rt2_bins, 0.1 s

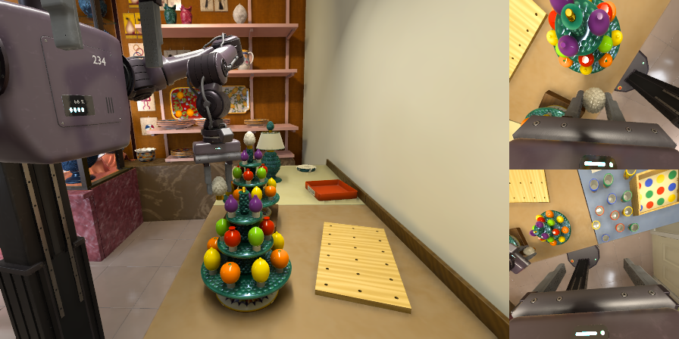R 393 -205 1352, 0 0 -100, 0 -100 0, 110. L 365 119 1085, 0 0 -100, -84 -54 0, 38. Base. Camera 603 -459 1290, -23 94 -25, 97 24 -2

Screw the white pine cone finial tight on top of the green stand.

0 128 128 128 128 128 128 0 139 119 141 128 128 133 189 128 128 128
